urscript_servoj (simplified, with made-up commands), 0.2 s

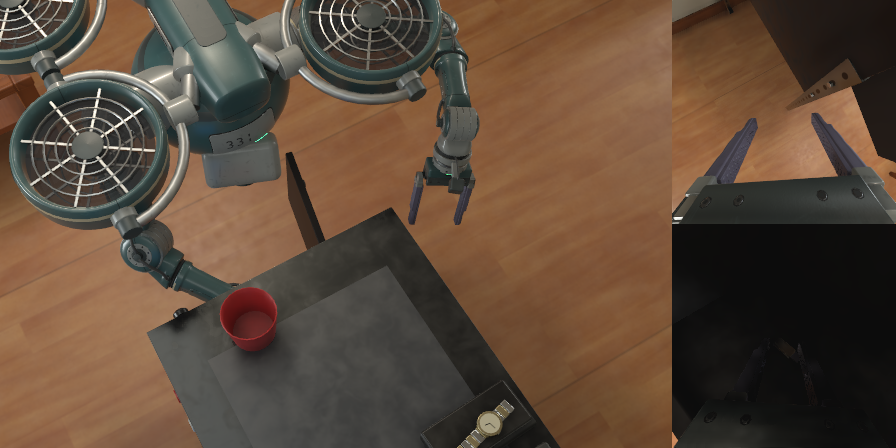R joints 40 14 -58 60 -141 28 2, 505 -20 17, 62 45 -64, 59 -81 0, 41. L joints 44 69 -37 105 -96 79 3, 377 277 174, 30 -28 -91, -44 -89 13, 80. Torso joints 341. Camera 865 -262 1734, -34 21 -92, 49 87 2
right: servoj([0.6996, 0.2495, -1.0062, 1.0549, -2.4579, 0.4886, 0.0407])
right: rq_move(124)
left: servoj([0.7713, 1.2078, -0.6541, 1.8327, -1.6755, 1.3765, 0.0492])
left: rq_move(0)
set_torso([0.341])

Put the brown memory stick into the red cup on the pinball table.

right: servoj([0.6991, 0.2505, -1.0064, 1.0560, -2.4566, 0.4892, 0.0401])
